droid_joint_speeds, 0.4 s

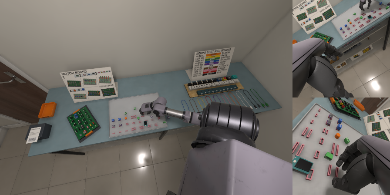R joints -22 25 101 39 -41 -25, 347 -365 64, 4 0 -100, 93 37 3, 25, tips 15 27 124, 22 67 125, 5 67 125, -11 40 66, -27 38 59. L joints 4 47 139 74 -100 -6, 346 279 370, -23 8 -97, -55 81 20, 96, tips 15 12 123, 26 -105 124, 5 -106 125, -16 -106 122, -40 -102 103. Torso joints 660. Base. Head -64 60. Camera 189 -60 936, 22 -45 -87, -90 -44 0

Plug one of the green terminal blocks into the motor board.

[-0.46, -0.35, 0.11, -1.62, 0.29, 1.98, 0.74, 0.000, 0.000, 0.000, 0.000, 0.000, 0.000, 0.000, 0.000, 0.000, 0.000, 0.000, 0.000, 0.000, 0.000, 0.000, 0.01, -0.01, 0.00, 0.00, -0.01, 0.00, 0.00, 0.000, 0.000, 0.000, 0.000, 0.000, 0.000, 0.000, 0.000, 0.000, 0.000, 0.000, 0.000, 0.000, 0.000, 0.000, 0.000, -0.001, 0.000, -0.001, 0.00, 0.00]
